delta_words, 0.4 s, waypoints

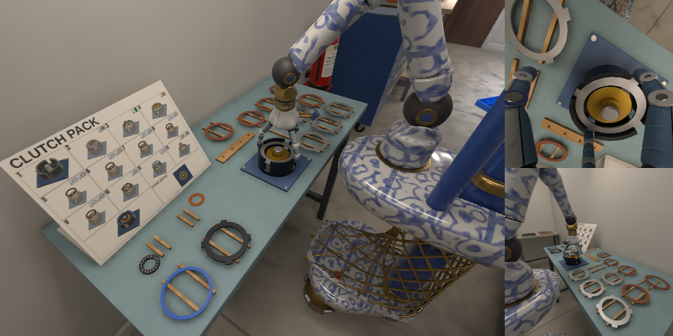R 100 537 675, 6 100 8, -57 10 -82, 142, tips 0 -88 143, 69 39 146, -68 38 147. Base. Camera 604, 0 69 72, 100 0 0

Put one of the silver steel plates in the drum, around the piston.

R down 26 cw 1 close 10t500500500i496499501m502500500 B500500500
